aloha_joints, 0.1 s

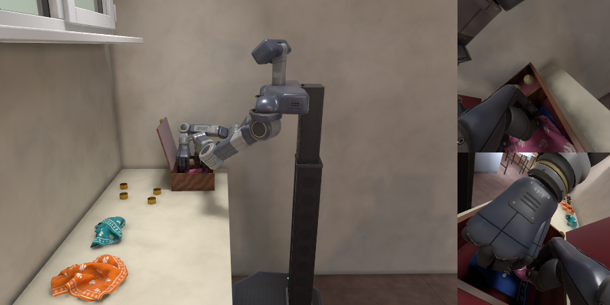R joints 40 56 -53 51 79 -97 -97, 527 -257 868, 0 1 -100, -14 99 1, 0, tips 17 36 123, 21 49 125, 4 43 124, -13 47 122, -28 49 110. L joints -27 59 -59 47 59 -53 -21, 431 -286 868, 0 -1 -100, -15 99 -1, 0, tips 15 -34 123, 21 -47 124, 5 -45 124, -13 -47 122, -28 -50 109. Torso joints 613. Base. Camera 63 1578 1542, 12 -95 -29, -99 -12 0
[-0.470, 1.033, -1.023, 0.812, 1.038, -0.918, -0.363, 0.00, 0.015, -0.034, 0.123, 0.021, -0.047, 0.124, 0.005, -0.045, 0.124, -0.013, -0.047, 0.122, -0.028, -0.050, 0.109, 0.691, 0.969, -0.933, 0.887, 1.377, -1.685, -1.686, 0.00, 0.017, 0.036, 0.123, 0.021, 0.049, 0.125, 0.004, 0.043, 0.124, -0.013, 0.047, 0.122, -0.028, 0.049, 0.110, 0.613, 0.000, 0.000, 0.000]

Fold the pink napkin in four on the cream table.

[-0.477, 1.030, -1.020, 0.798, 1.039, -0.907, -0.370, 0.01, 0.020, -0.068, 0.106, 0.018, -0.026, 0.114, 0.005, -0.036, 0.119, -0.013, -0.047, 0.122, -0.028, -0.049, 0.109, 0.691, 0.969, -0.934, 0.877, 1.374, -1.681, -1.697, 0.00, 0.020, 0.071, 0.104, 0.018, 0.026, 0.113, 0.005, 0.036, 0.119, -0.013, 0.047, 0.122, -0.028, 0.050, 0.110, 0.613, 0.000, 0.000, 0.000]
